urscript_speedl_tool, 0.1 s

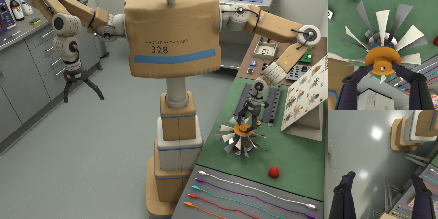R -379 642 886, 0 100 0, 100 0 2, 126, tips 0 -74 146, 0 74 147. L 310 913 945, -24 97 -9, 38 0 -92, 37, tips 0 26 146, 0 -27 146. Base. Camera 1809, -5 63 77, 100 8 0

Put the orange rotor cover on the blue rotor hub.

speedl(in_tool([0.000, 0.000, 0.000, 0.00, 0.00, 0.00]), a=5) # right
rq_move(0) # right
set_thumb([0.000, 0.000, 0.000]) # right
set_index([0.000, 0.000, 0.000]) # right
speedl(in_tool([0.000, 0.000, 0.000, 0.00, 0.00, 0.00]), a=5) # left
rq_move(178) # left
set_thumb([0.000, 0.180, 0.049]) # left
set_index([0.000, -0.256, 0.079]) # left
set_base([0.000, 0.000, 0.00])
